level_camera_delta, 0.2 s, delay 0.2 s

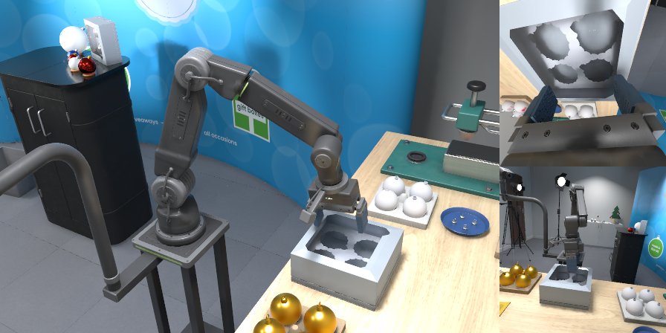R 164 665 869, 20 98 5, -86 15 49, 94. Camera 790, -3 51 86, 100 6 0

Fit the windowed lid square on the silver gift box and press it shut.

R514517480495503521500
